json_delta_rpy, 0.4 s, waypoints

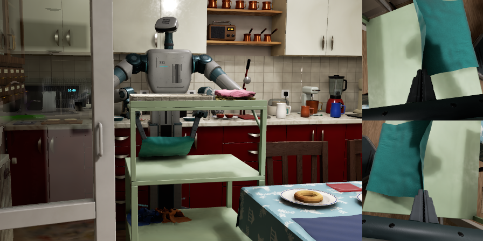R 604 -231 945, 21 34 -92, 97 1 23, 2. L 604 39 946, 22 -34 -92, -97 0 -23, 2. Base. Camera 2793 -467 1301, -97 20 -12, 20 98 1

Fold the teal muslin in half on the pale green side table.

{"right": {"position": {"x": 57.0, "y": 0.0, "z": -25.2}, "rotation": {"roll": -0.2, "pitch": -10.5, "yaw": -0.5}, "grip": 0.00}, "left": {"position": {"x": 56.5, "y": 1.0, "z": -25.5}, "rotation": {"roll": 0.0, "pitch": -10.5, "yaw": -0.1}, "grip": 0.00}}
